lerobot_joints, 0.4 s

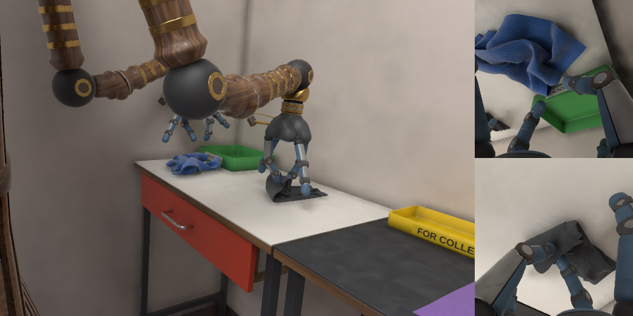R joints 12 18 -33 88 12 -106 35, 624 -110 854, -7 0 -100, 97 -22 -7, 4, tips 0 -9 179, 117 0 176, -1 15 179, -122 0 174. L joints -5 5 20 108 10 -106 -90, 597 304 906, 17 -17 -97, -18 96 -20, 47, tips 0 33 179, 146 0 158, 0 -33 179, -145 0 159. Torso joints 521. Base. Camera -59 -829 1096, 58 79 -19, 81 -58 8
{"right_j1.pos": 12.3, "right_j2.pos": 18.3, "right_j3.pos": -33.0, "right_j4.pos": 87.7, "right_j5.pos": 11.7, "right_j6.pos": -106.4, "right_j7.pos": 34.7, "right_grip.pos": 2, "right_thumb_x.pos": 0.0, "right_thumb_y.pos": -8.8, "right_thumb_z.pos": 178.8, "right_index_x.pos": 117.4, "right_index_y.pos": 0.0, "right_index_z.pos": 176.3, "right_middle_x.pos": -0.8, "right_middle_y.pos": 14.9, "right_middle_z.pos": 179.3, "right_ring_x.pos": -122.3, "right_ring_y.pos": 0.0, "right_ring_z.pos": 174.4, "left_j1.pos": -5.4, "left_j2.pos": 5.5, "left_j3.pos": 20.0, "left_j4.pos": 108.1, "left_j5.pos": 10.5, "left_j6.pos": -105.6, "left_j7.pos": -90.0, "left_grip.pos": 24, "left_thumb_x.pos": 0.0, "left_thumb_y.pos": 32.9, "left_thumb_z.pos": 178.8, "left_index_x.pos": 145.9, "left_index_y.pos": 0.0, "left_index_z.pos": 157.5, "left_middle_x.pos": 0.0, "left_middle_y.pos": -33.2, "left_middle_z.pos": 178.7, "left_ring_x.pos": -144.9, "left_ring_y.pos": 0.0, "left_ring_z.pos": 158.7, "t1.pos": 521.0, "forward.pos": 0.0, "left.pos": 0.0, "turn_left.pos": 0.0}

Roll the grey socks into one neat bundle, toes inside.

{"right_j1.pos": 8.0, "right_j2.pos": 29.5, "right_j3.pos": -31.7, "right_j4.pos": 67.0, "right_j5.pos": 22.0, "right_j6.pos": -106.8, "right_j7.pos": 26.6, "right_grip.pos": 0, "right_thumb_x.pos": 0.0, "right_thumb_y.pos": 14.5, "right_thumb_z.pos": 162.9, "right_index_x.pos": 115.1, "right_index_y.pos": 0.0, "right_index_z.pos": 177.1, "right_middle_x.pos": 0.3, "right_middle_y.pos": -20.0, "right_middle_z.pos": 154.3, "right_ring_x.pos": -116.6, "right_ring_y.pos": 0.0, "right_ring_z.pos": 176.8, "left_j1.pos": -5.4, "left_j2.pos": 5.4, "left_j3.pos": 20.1, "left_j4.pos": 108.3, "left_j5.pos": 10.5, "left_j6.pos": -105.6, "left_j7.pos": -90.0, "left_grip.pos": 24, "left_thumb_x.pos": 0.0, "left_thumb_y.pos": 32.9, "left_thumb_z.pos": 178.8, "left_index_x.pos": 146.3, "left_index_y.pos": 0.0, "left_index_z.pos": 157.2, "left_middle_x.pos": 0.2, "left_middle_y.pos": -32.9, "left_middle_z.pos": 178.5, "left_ring_x.pos": -146.2, "left_ring_y.pos": 0.0, "left_ring_z.pos": 157.8, "t1.pos": 520.9, "forward.pos": 0.1, "left.pos": 0.0, "turn_left.pos": 0.0}
